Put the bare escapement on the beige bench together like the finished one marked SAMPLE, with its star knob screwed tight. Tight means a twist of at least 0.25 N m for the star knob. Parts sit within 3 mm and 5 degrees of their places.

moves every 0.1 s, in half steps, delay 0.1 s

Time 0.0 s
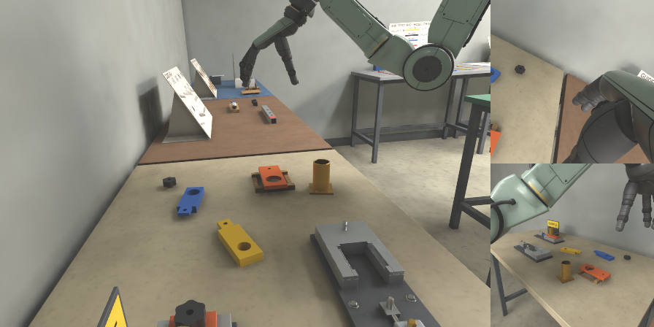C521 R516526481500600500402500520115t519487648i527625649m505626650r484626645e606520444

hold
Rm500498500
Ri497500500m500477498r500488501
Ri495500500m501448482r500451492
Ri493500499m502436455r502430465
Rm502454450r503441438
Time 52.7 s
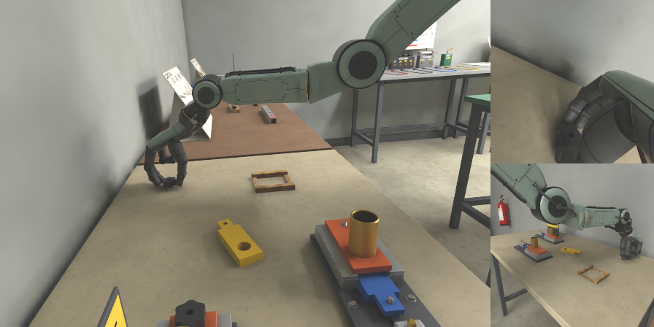C521 R445583447496600500403496524038t520528649i531584650m508585649r487548579e562515435

Rt500505500i500495500m500496500
Rt500505500i500495500m500496500
Rt499500500i499500500m500496501
Rt500508498i499496499m500498499
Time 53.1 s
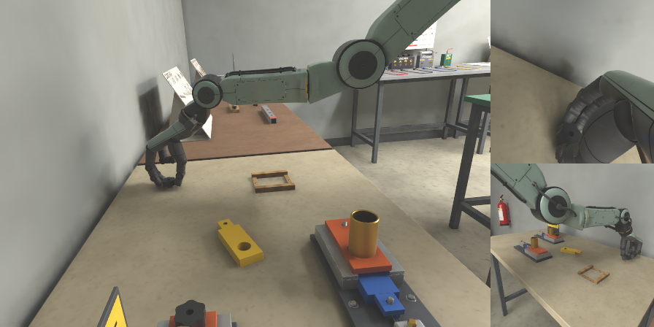C521 R445583447496600500403496524031t520530649i531580650m508581650r487548579e562515435

Rt502523494i499489497m500492497r500500497
Rt504535488i498483495m499486494r500500496
Rm499485494
Rt504534488i497482495m499483494r500500497
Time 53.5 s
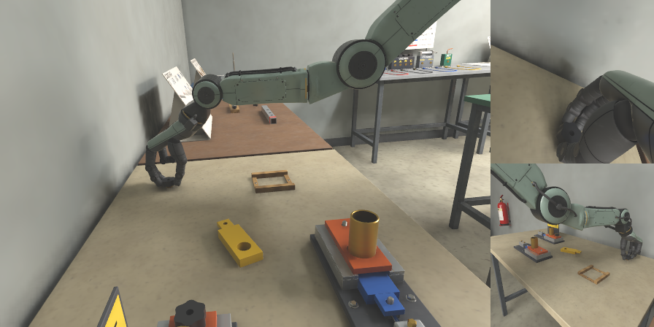C521 R445583447496600500403496524028t520533648i531580650m508581650r487548576e562515435

Ri498481494m500483493r500500497
Rt504534487r500500497
Rt504536487i497481494m500483493r500501497
R500498500t504537486r500501497
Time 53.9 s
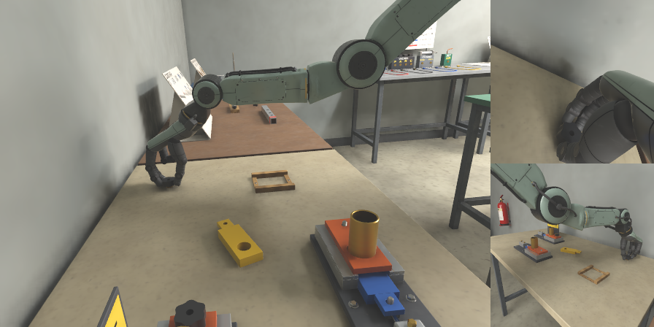C521 R445583447496600500403496524027t520533649i532579650m508580649r487548573e562515435

R500486500i497480493m499482492r500501497
R504470498t505538485r500501497
R516456487500494500500
R530448476500486500500
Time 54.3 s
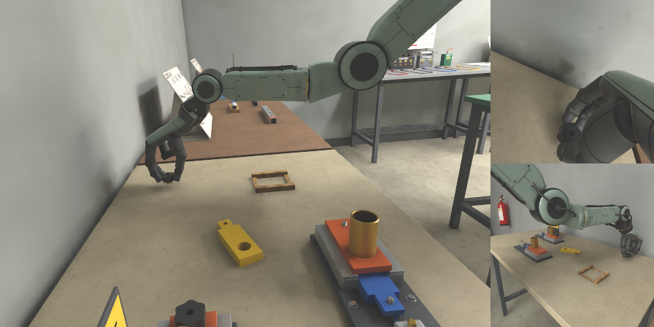C521 R445578447496600501403496523027t519533649i532578650m507580649r487550569e563516435

R549452462500482500500m500482493r500502499
R562464452501478498500
R571474441500474497500
R578478435498472499500
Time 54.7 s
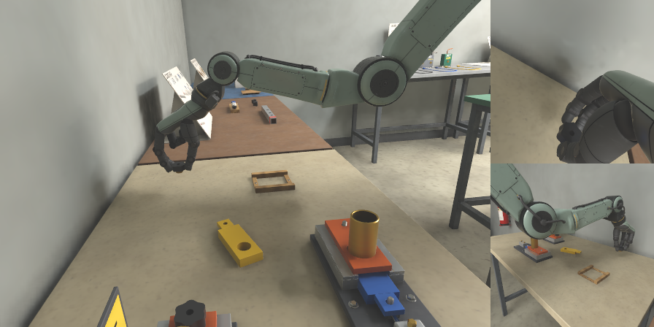C521 R457569438496600501401495509027t519533649i532578650m507580649r487552568e573525433

R585484430498472499500
R588486430500472497500
R588490430500472497500
R585492430498472496500
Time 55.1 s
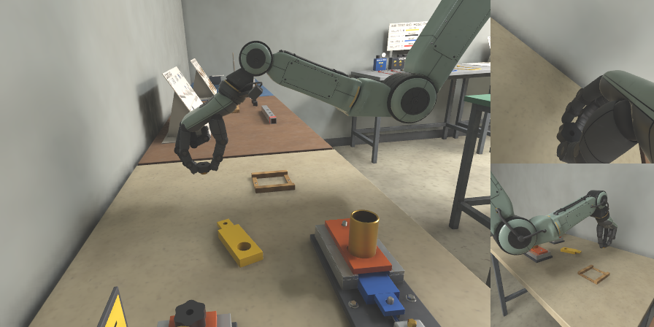C521 R475565423495600500401495488027t519533649i532578650m507580649r487552567e588534429

R585494430498470496500
R585496430498470499500
R588498430498472499500
R589498428500472497500
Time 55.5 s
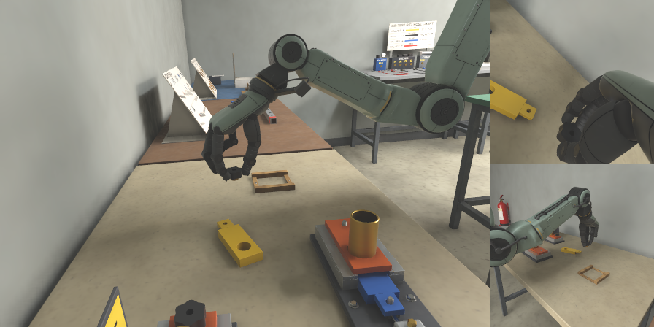C521 R494563407495600499406495467027t519533649i532578650m507580649r487552567e601540426

R586500428500472497500
R586502428498470496500
R588502430497470497500
R587504431498472499500
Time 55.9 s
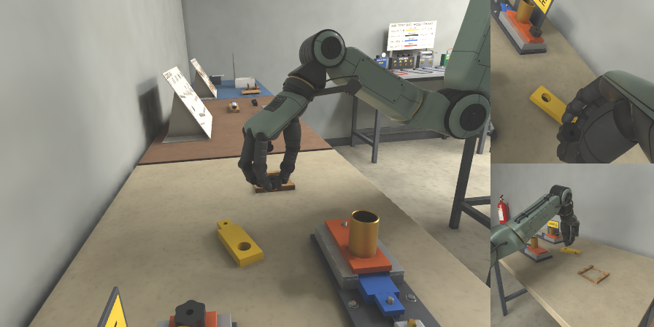C521 R513563392496600498415496448027t519533649i532578650m507580649r487552567e614544425

R585504430498472499500
R584506431500472497500
R573508441500474497500
R560510451497476497500
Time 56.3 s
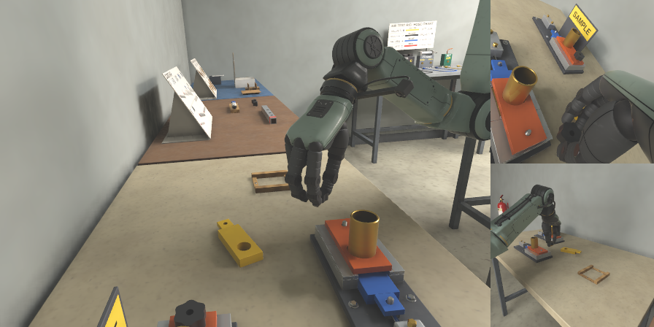C521 R531564377496600498427496432027t519533649i532578650m507580649r487552567e625545425

R540512466497482497500
R522516482498490499500
R509512492
R503506497t506538485i496479493
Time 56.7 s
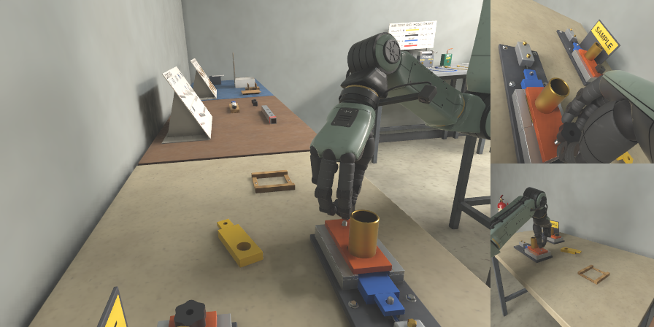C521 R539567371497600497435496424027t519533649i532578650m507580649r487552567e630546426

hold
hold
hold
R500506503500498497500
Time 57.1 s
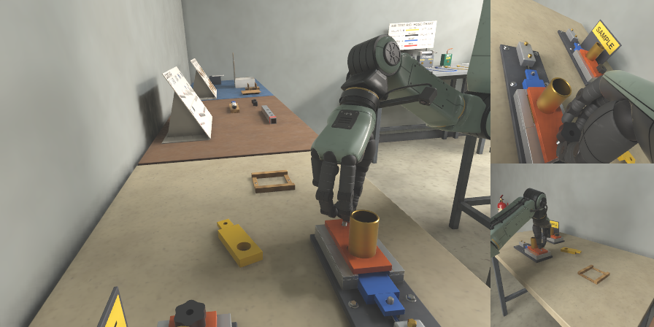C521 R539567371498600497435496424027t520533649i532578650m507580649r487552567e631546426

R502512504
R500510503500500497500
R500508500
R500506500
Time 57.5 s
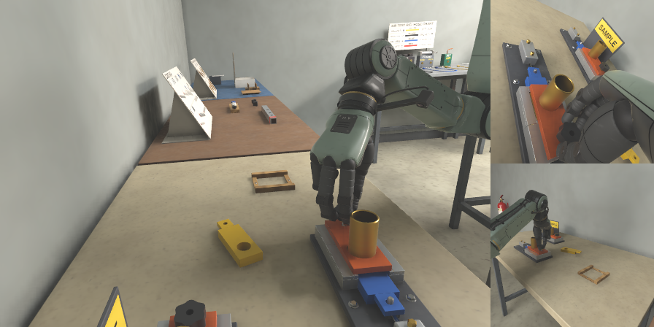C521 R539569371500600496435497424027t520533649i532578650m507580649r487552567e631546426

R500506500500502500500
R500502500500508500500
R500500500500518500500
R500500500500534500500
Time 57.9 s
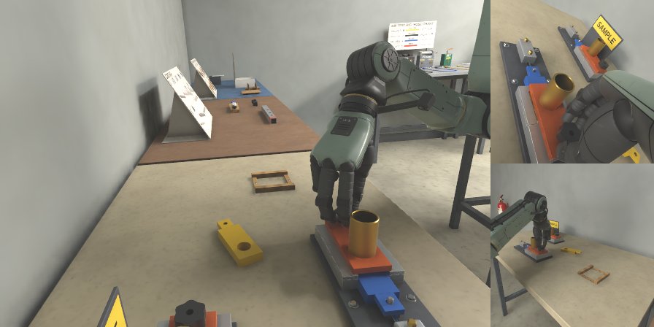C521 R540570371500600496432497427027t520533649i532578650m507580649r487552567e631546427

R500500500502548501500
R501500498502556501500
R501500498500560500500
R500500500500560500500
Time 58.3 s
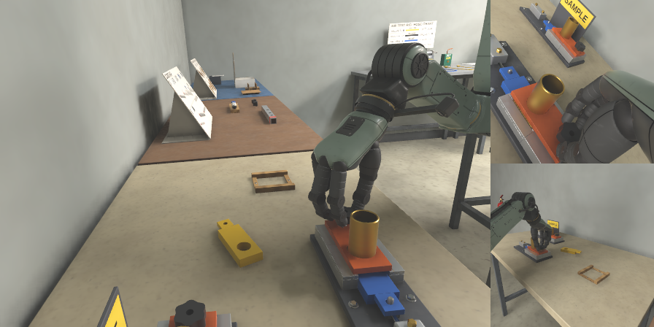C521 R540570371498600497410497457027t520533649i532578650m507580649r487552567e636546428

R500500500500556500500
R500500500500542500500
R500500500500520500500
hold
